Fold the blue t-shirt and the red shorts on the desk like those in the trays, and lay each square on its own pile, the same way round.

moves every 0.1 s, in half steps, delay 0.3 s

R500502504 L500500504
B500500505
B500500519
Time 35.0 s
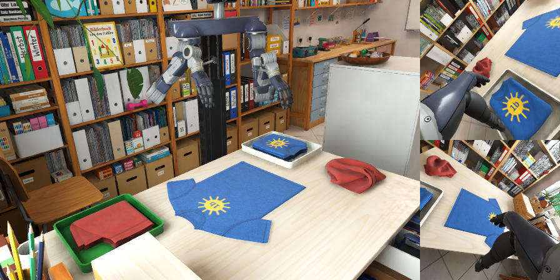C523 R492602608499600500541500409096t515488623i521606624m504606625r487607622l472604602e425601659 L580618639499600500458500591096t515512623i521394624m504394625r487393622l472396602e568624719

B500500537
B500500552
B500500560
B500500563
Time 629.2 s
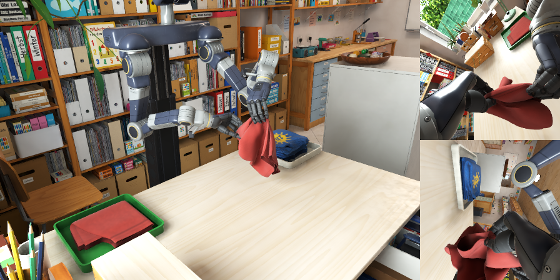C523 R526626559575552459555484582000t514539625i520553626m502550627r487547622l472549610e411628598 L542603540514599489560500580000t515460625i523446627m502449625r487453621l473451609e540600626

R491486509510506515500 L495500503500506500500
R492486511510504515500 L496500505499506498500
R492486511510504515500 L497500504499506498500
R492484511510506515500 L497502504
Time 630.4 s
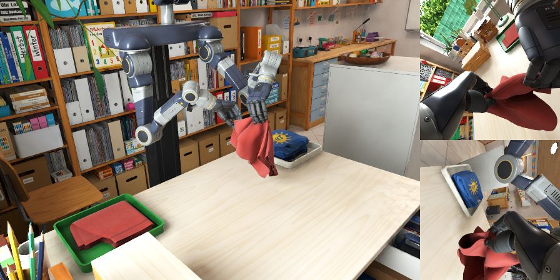C523 R522617563549581467568487572000t514539625i519553626m502550627r487547622l472549610e424627583 L542604541513598488568500574000t515460625i523446627m502449625r487453621l473451609e540599626

R495482507509504516500m503487493 L496502502503506501500
R496482505509502516500 L497502504501506502500
R496482505509502518500 L497500504501504502500
R497480506509502518500e546470450 L497500504500504500500
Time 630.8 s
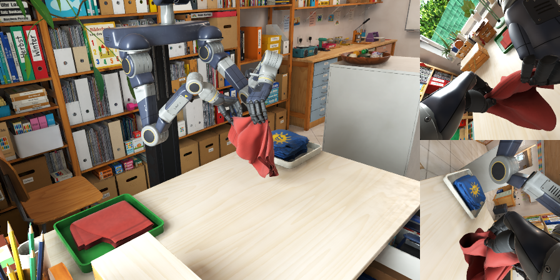C523 R521613564538588472571491569000t514539625i519553626m502550627r487547622l472549610e432625575 L542604541512599488570500571000t515460625i523446627m502449625r487453621l473451609e541598626

R497480506509502516500 L496500502500506500500
R497482504509502516500 L496500502501504502500
R497484504508502514500 L496498502501504502500
R497486504507502512500
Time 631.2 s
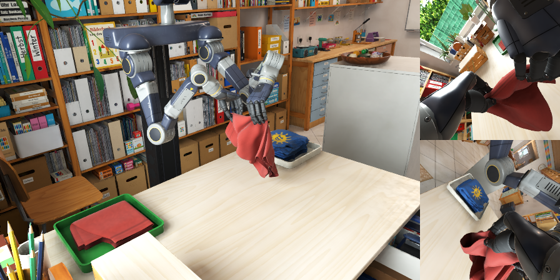C523 R520609565526594478573495568000t515539625i520552626m506551628r487547622l472549610e440621568 L542604541511599488573500569000t515460625i523446627m502449625r487453621l473451609e541598625

R497490504505502509500 L497500504502502499500
R497492504503500505500 L496502505502502499500
R497496504502500504500 L496500505500502500500
L496500502
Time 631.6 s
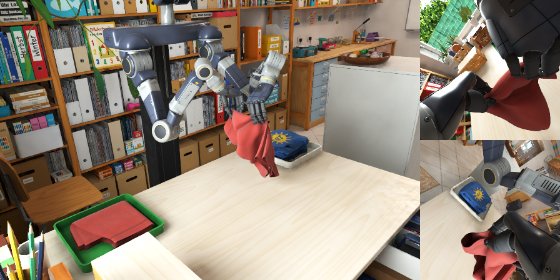C523 R520606565517597483575499567000t515539625i520552626m506551628r487547622l472549610e447616563 L542604541509599489574500567000t515460625i523446627m502449625r487453621l473451609e541597624

hold
hold
hold
hold
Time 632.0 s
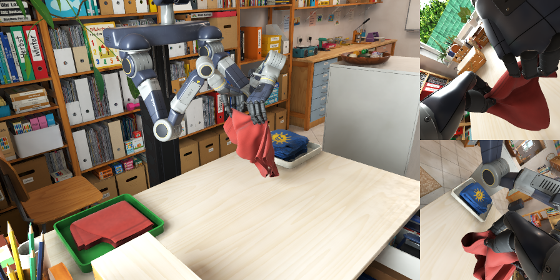C523 R520605565514598485575500566000t515539625i520552626m506551628r487547622l472549610e448615562 L542604541509599489575500566000t515460625i523446627m502449625r487453621l473451609e541597624

hold
hold
hold
hold
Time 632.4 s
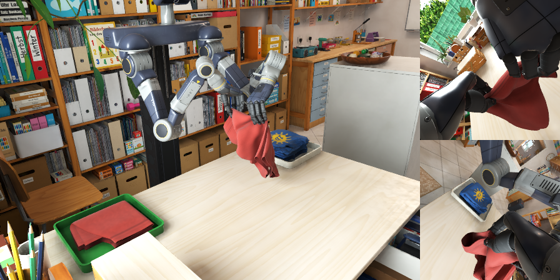C523 R520605565514598485575500566000t515539625i520552626m506551628r487547622l472549610e448615562 L542604541509599489575500566000t515460625i523446627m502449625r487453621l473451609e541597624

hold
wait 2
R496494505 L497494504
R496482505e508474489 L497482504e509460486
R497466504e506456490 L495466503e507444487
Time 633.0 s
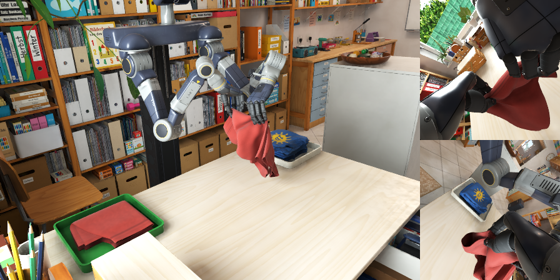C523 R520605565514598485575500566000t515539625i520552626m506551628r487547622l472549610e448615562 L542604541509599489575500566000t515460625i523446627m502449625r487453621l473451609e541597624

R497454504e508446489 L495452503e505434484
R496450505e514444488 L496448505e506434481
R497450504e514446488 L497452504e506434481
R497456504e510448488 L496456502e505436484
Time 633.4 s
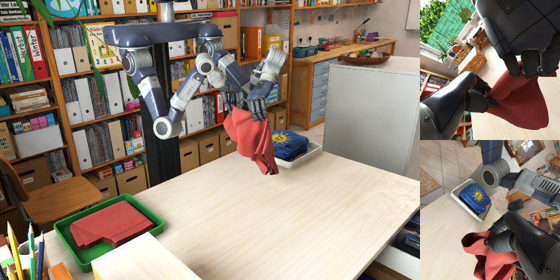C523 R520600565514598485575500566000t515539625i520552626m506551628r487547622l472549610e449611561 L542600541509599489575500566000t515460625i523446627m502449625r487453621l473451609e542593624

R497462504e506450490 L496462502e503438485
R497462504e506450490 L497460504e503438485
R497460504e507450492 L496458505e503438485
R496462505e505452493 L496462505e503438485
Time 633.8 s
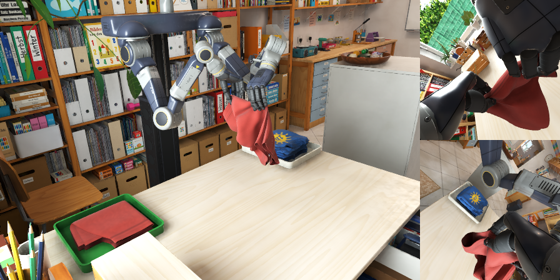C523 R520591565514598484575500566000t515539625i520552626m506551628r487547622l472549610e450601561 L542591541509599489575500566000t515460625i523446627m502449625r487453621l473451609e542583624

R496474505e500458496 L496474502e501446486
hold
hold
hold
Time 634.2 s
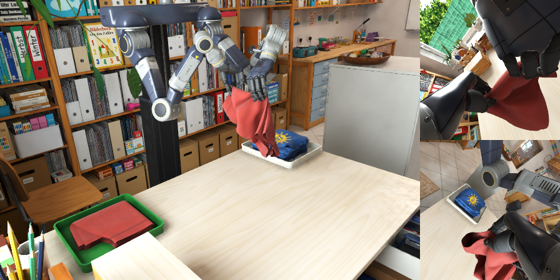C523 R520581565514598485575500566000t515539625i520552626m506551628r487547622l472549610e449592561 L542581541509599489575500566000t515460625i523446627m502449625r487453621l473451609e542574624

R499498503 L497498504
R497498504
hold
hold
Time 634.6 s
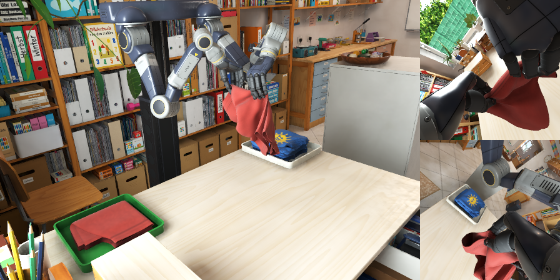C523 R520580565514598485575500566000t515539625i520552626m506551628r487547622l472549610e448590562 L542580541509599489575500566000t515460625i523446627m502449625r487453621l473451609e542572625

hold
hold
hold
hold
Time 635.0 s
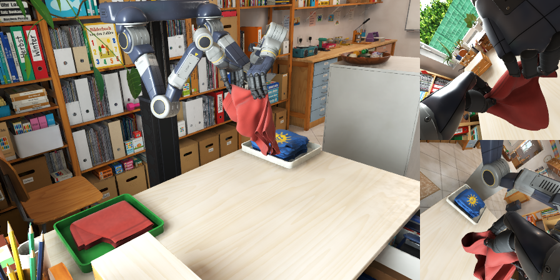C523 R520580565514598485575500566000t515539625i520552626m506551628r487547622l472549610e448590562 L542579541509599489575500566000t515460625i523446627m502449625r487453621l473451609e542572625

hold
hold
hold
hold
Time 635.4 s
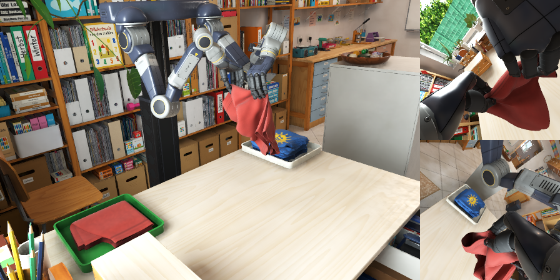C523 R520580565514598485575500566000t515539625i520552626m506551628r487547622l472549610e448590562 L542579541509599489575500566000t515460625i523446627m502449625r487453621l473451609e542572625

hold
hold
hold
hold
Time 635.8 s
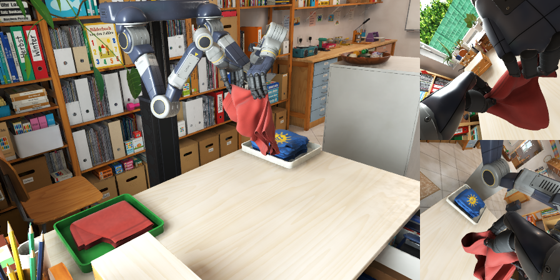C523 R520580565514598485575500566000t515539625i520552626m506551628r487547622l472549610e448590562 L542579541509599489575500566000t515460625i523446627m502449625r487453621l473451609e542572625

L496496502t504467484i496522491r500499501l499499501
R497498504 L498494501t502482492i498509496m501498499r499490502l497491502
L501492502501500502500t500511500i499486501m500481501r498473503l497476502
R496498502501502502500 L501492502t500525500i500474499m501474501r500469500l500469500
R496498502 L501490502503502501500t500532500i498477499m502479500r501481499
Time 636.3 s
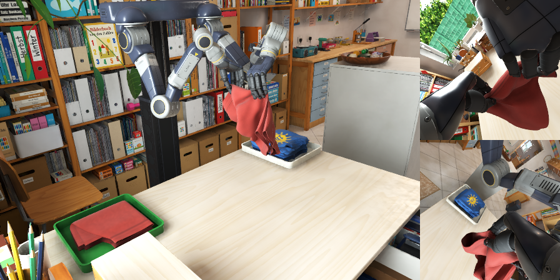C523 R520580565514598485575500566000t515539625i520552626m506551628r487547622l472549610e448590562 L542579541509599489575500566000t515460625i523446627m502449625r487453621l473451609e542572625

R496498502501502502500 L502492504t500521500i499484498m501486499r502492498
R495498503501502502500 L502492504501500502500t500508499i499494499r501495499l502495499
R496496505501502502500 L501492506501500502500
R497496504501504502500 L502492508503500501500
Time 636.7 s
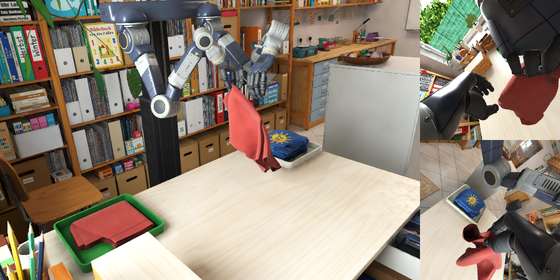C523 R520579565513598485575500566000t515539625i520553626m506552628r487548622l472549610e449590562 L543577540508599491575500566041t515481625i522424627m504425626r487423623l471420610e542570623

R496498502501504502500 L502492508503500501500
R496498500504504503500 L501492506502498504500
R496496500504506503500 L502494508502498504500
R496496502505508504500 L505494509504496503500
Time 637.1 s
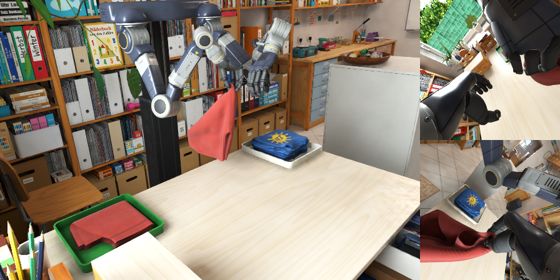C523 R519579565511598486577500564000t515539625i520553626m506552628r487548622l472549610e449589561 L544576541507599492575500566055t515488624i521418626m504418625r488418622l473416610e543568623

R496496502507510505500 L506492511504494503500
R494498501508512507500 L507490512505492504500
R494498501508514507500 L506490515505490504500
R496496500510516506500 L508490514505490504500
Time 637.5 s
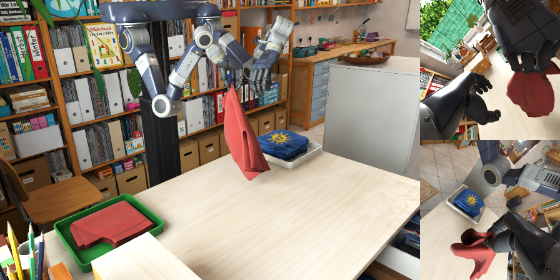C523 R519578564509599489580500560000t515539625i520553626m506552628r487547622l472549610e450589561 L545574542505600494574500568055t515488624i521418626m504418625r488418622l473416609e544567623

R495494498513518507500e507484480 L509490516506488506500
R495496498514520509500e500482470 L510492515506486506500
R494496497514522509500e496482468 L510492515506486506500
R494496497514522506500e496486471 L511492517506484506500
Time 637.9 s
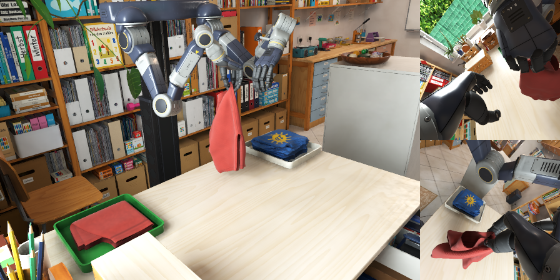C523 R518578564503600495586500552000t515539625i520552626m506552628r487547622l472549610e451589561 L548572544503600498569500573055t515488624i521418626m504418625r488418622l473416609e545566623

R492496498516522505500e494486472 L512492518506482506500
R492496498517522507500e492488472 L512492518506482508500
R492496498517522507500 L512492518505482509500
R492496498518524504500 L512494518505482509500
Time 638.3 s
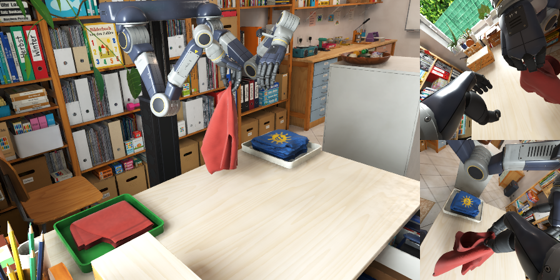C523 R517577563497600506593500537000t515539625i520552626m506552628r487547622l472549610e449587557 L551570547498600502560500580055t515488624i521418626m504418625r488418622l473416609e546566625

R492498498517524502500 L512496518505482509500
R492498498517522502500 L512496518505482509500
R492496498517522502500 L511496517505482509500
R492498498517522502500 L511498517503484510500
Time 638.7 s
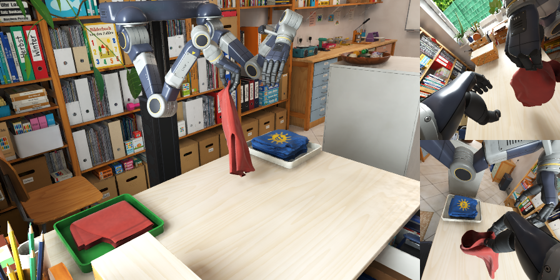C523 R516576562496598521598500521000t515539625i520552626m506552628r487547622l472549610e446588556 L554569551491599505548500587055t515488624i521418626m504418625r488418622l473416609e548566626

R492498498514520501500 L509498518503484510500
R492498498513518500500 L509500518503482510500
R492498498513520500500 L509500518503482510500
R490500498515520499500 L508502519504484512500
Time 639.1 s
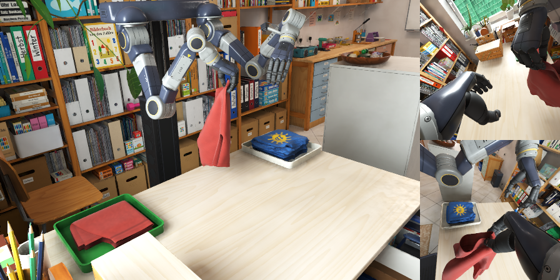C523 R515575562499594534600500504000t514539625i520553626m506552628r487547622l472549610e444590558 L558568554483598506536500593055t515488624i521418626m504418625r488418622l473416609e548567628

R490498498515518499500 L506502520504484512500
R490498498515518499500 L506502520501482511500
R492498498514520497500 L505502522501482511500
R490500498514520497500 L503504523502482512500
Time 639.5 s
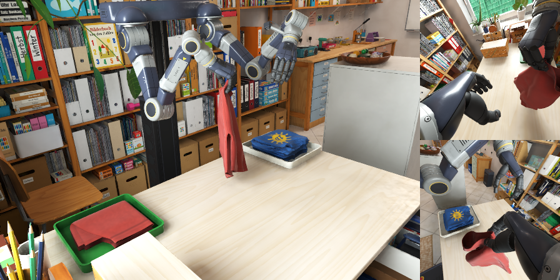C523 R514575561505590544599500489000t514539625i520553626m506552628r487547622l472549610e442592560 L560568557475597506524500597055t515488624i521418626m504418625r488418622l473416609e548569631

R491500500514520497500 L504504525500480513500
R491498500513520495500 L504504525500480513500
R490500498513520495500 L503504526500480513500
R490500498513520495500 L501506527500480513500
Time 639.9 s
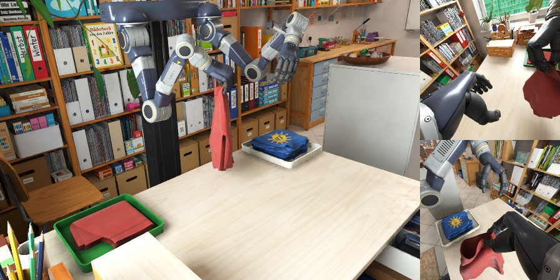C523 R513574560512585551597500476000t514539625i520553626m506552628r487547622l472549610e438595564 L562568561467594504512500599055t515488624i521418626m504418625r488418622l473416609e548572634

R490500498515520494500 L502506529499480514500
R490500498514520492500 L502508529499480514500
R490500498512520493500 L500508530499478514500
R490500498512520493500 L500508530497478515500
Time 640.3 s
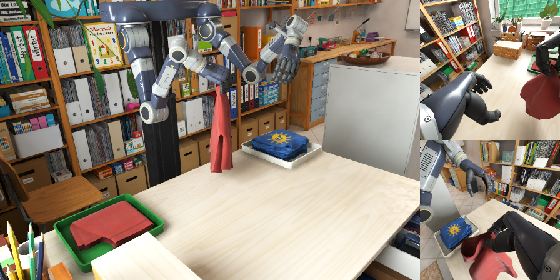C523 R512574560524579557592500462000t514539625i520553626m506552628r487547622l472549610e435598569 L563569566457590498496500600055t515488624i521418626m504418625r488418622l473416609e546577638

R490500498513520491500 L501510531496478514500
R488502499513520491500 L499510532496478514500
R489502501511520492500 L499510532494478514500
R489502501510520490500 L499512532494478514500
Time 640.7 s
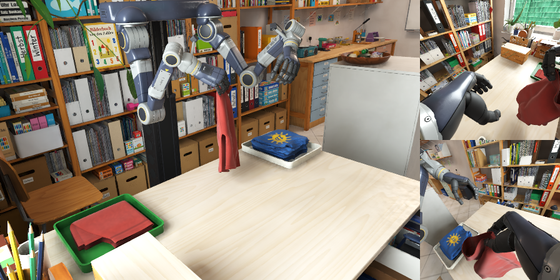C523 R511573559538570561585500447000t514539625i520553626m506552628r487547622l472549610e430600575 L564571572448584488478500597055t515488624i521418626m504418625r488418622l473416609e542582642

R489502501510520490500 L497512533494478514500
R488502499510520490500 L497512533492476515500
R491502500510520490500 L498512530492478515500
R494502501507512492500 L497508520496488509500
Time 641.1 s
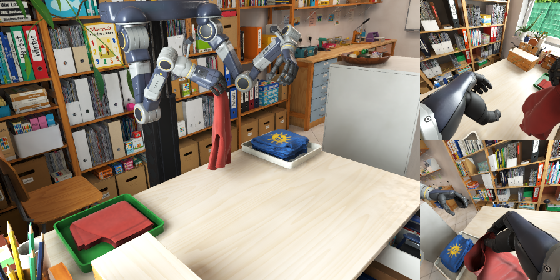C523 R510573558552561560576500434000t514539625i520553626m506552628r487547622l472549610e424603583 L564573578442578475461500592055t515488624i521418626m504418625r488418622l473416609e536589647

R495502503503504496500 L496504509499496503500
hold
hold
hold
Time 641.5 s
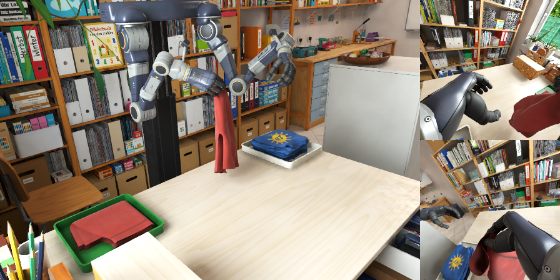C523 R509573558563553556566500425000t514539625i520553626m506552628r487547622l472549610e418603591 L564575583439571463448500586055t515488624i521418626m504418625r488418622l473416609e529593651

L496498502
hold
R496502502
hold
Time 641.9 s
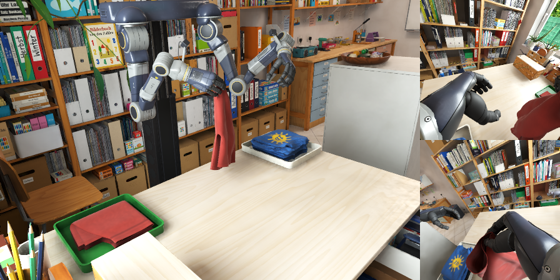C523 R509573558564553556566500425000t514539625i520553626m506552628r487547622l472549610e418603591 L564575583439571463448499585055t515488624i521418626m504418625r488418622l473416609e529594651

hold
hold
hold
hold
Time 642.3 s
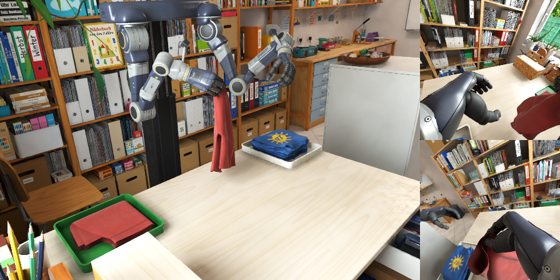C523 R509573558564553556566500425000t514539625i520553626m506552628r487547622l472549610e418603591 L564575583439571464448500585055t515488624i521418626m504418625r488418622l473416609e529593651

hold
hold
hold
hold
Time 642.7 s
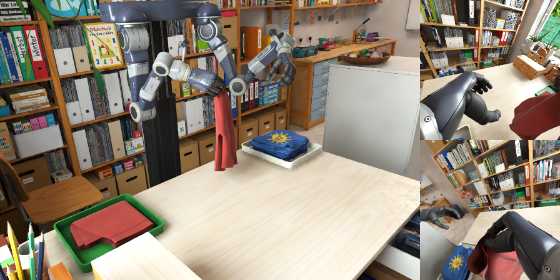C523 R509573558564553556566500425000t514539625i520553626m506552628r487547622l472549610e418603591 L564575583439571464448500585055t515488624i521418626m504418625r488418622l473416609e529593651

hold
hold
hold
hold
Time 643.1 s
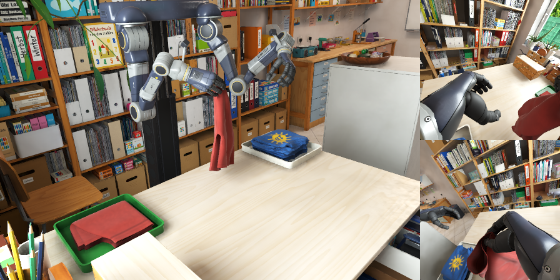C523 R509573558564553556566500425000t514539625i520553626m506552628r487547622l472549610e418603591 L564575583439571464448500585055t515488624i521418626m504418625r488418622l473416609e529593651

hold
hold
hold
hold
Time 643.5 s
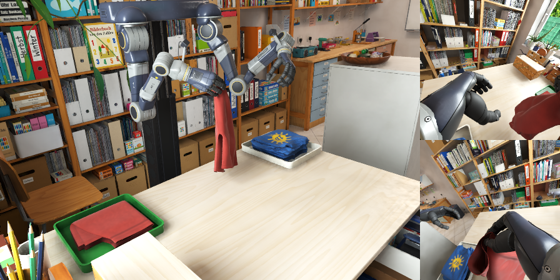C523 R509573558564553556566500425000t514539625i520553626m506552628r487547622l472549610e418603591 L564575583439571464448500585055t515488624i521418626m504418625r488418622l473416609e529593651

hold
hold
hold
hold
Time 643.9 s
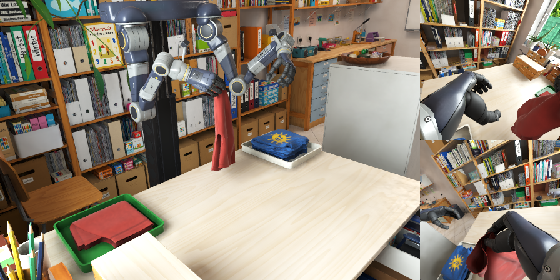C523 R509573558564553556566500425000t514539625i520553626m506552628r487547622l472549610e418603591 L564575583439571464448500585055t515488624i521418626m504418625r488418622l473416609e529593651

hold
hold
hold
hold
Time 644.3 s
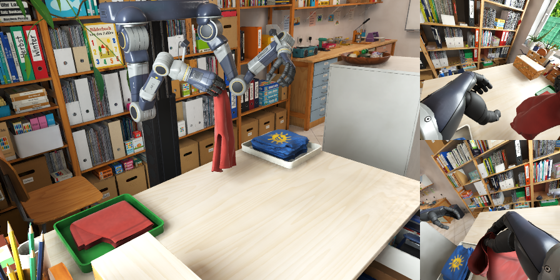C523 R509573558564553556566500425000t514539625i520553626m506552628r487547622l472549610e418603591 L564575583439571464448500585055t515488624i521418626m504418625r488418622l473416609e529593651

hold
hold
hold
hold
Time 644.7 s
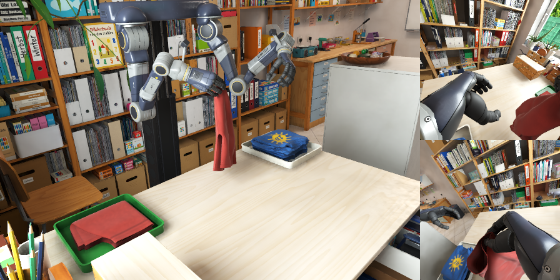C523 R509573558564553556566500425000t514539625i520553626m506552628r487547622l472549610e418603591 L564575583439571464448500585055t515488624i521418626m504418625r488418622l473416609e529593651

hold
hold
hold
hold
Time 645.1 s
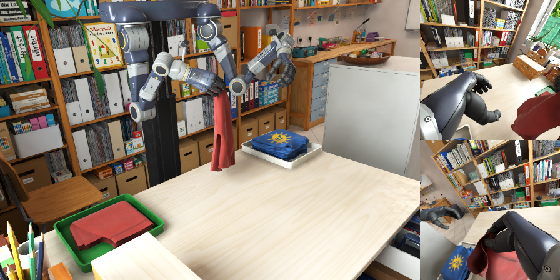C523 R509573558564553556566500425000t514539625i520553626m506552628r487547622l472549610e418603591 L564575583439571464448500585055t515488624i521418626m504418625r488418622l473416609e529593651

hold
hold
hold
hold
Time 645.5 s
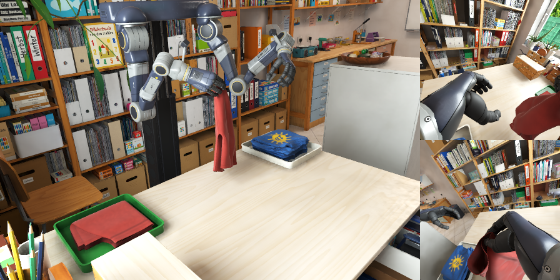C523 R509573558564553556566500425000t514539625i520553626m506552628r487547622l472549610e418603591 L564575583439571464448500585055t515488624i521418626m504418625r488418622l473416609e529593651

hold
hold
hold
hold
